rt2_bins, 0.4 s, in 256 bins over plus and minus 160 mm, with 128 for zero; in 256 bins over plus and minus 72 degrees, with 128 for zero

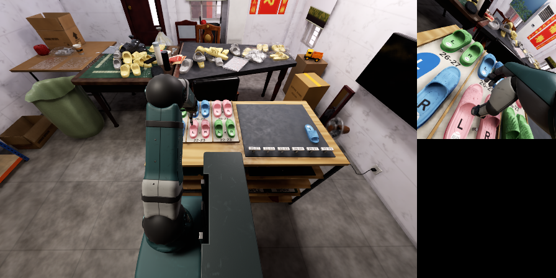R 43 -625 92, 1 0 -100, -7 -100 0, 68, tips 15 5 124, 21 88 126, 4 88 125. Base. Head -90 50. Camera -60 96 746, 0 -64 -77, -100 0 0

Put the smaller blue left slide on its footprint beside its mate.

0 128 139 140 159 107 70 74 128 128 128 128 128 128 128 128 128 128 128 128 128 128
